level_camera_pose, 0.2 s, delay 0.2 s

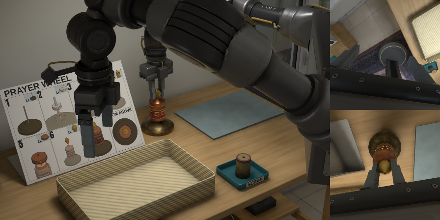R -38 846 1727, 0 100 0, 80 0 60, 26. L -137 549 939, 0 100 0, 19 0 98, 110. Base. Camera 982, -1 47 88, 100 1 0
R490712682500600500580500560026 L466637485500600500519500598110 B500500500

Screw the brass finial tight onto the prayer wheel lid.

R490712682500600500580500560050
